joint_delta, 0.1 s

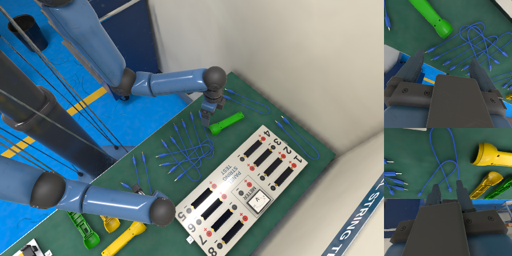R joints -24 18 68 11 -108 22, 408 -24 100, -41 1 -91, 5 -100 -4, 34. L joints 26 4 104 0 -108 -18, 419 384 178, 0 0 -100, 14 -99 0, 94. Torso joints 831. Base. Camera 617 -48 1011, -24 36 -90, 84 55 -1

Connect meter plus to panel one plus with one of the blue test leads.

B500500500
